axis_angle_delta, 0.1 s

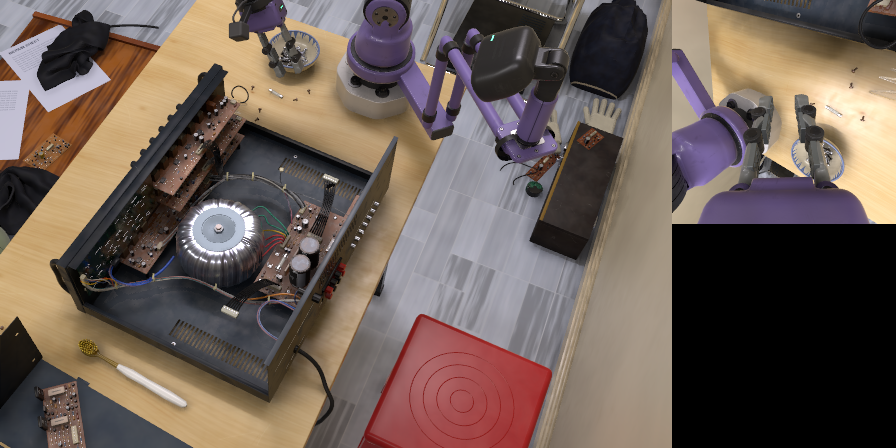R 175 3 122, -25 46 -85, 77 -43 -47, 22. Camera 506 887 1105, -25 -48 -84, -93 38 5

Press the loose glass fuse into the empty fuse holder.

position: 0.3 -2.6 -1.8; rotation: 0.20 -0.43 0.88 23.9; gripper: 2.2
